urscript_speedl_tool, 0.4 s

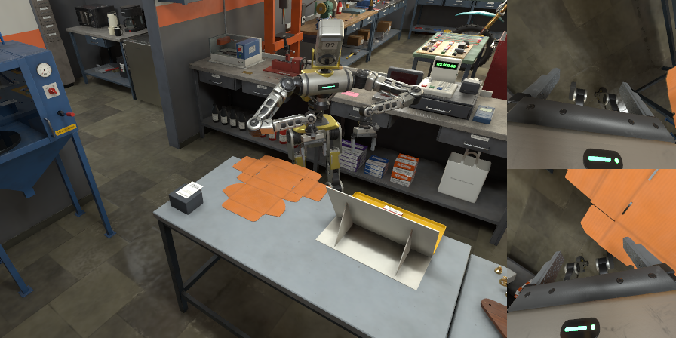R 300 980 1568, 13 96 -24, -98 8 -21, 110. L 578 981 1628, -2 96 -27, -98 -8 -21, 110. Base. Camera 1883, -2 56 83, 100 3 0

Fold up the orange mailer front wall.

speedl(in_tool([0.000, 0.000, 0.000, 0.00, 0.00, 0.00]), a=5) # right
rq_move(0) # right
speedl(in_tool([0.000, 0.000, 0.000, 0.00, 0.00, 0.00]), a=5) # left
rq_move(0) # left
set_base([0.043, -0.006, -0.625])
